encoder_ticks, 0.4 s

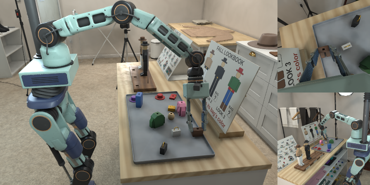R joints 16 70 -5 57 -26 49 91, 640 -331 49, -2 -43 -90, -100 4 0, 43. Torso joints 418. Base. Camera 319 -1039 586, 9 89 -45, 99 -11 -2
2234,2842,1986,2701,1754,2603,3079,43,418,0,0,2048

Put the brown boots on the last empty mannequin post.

2221,2762,1985,2771,1754,2604,3059,35,418,0,0,2048
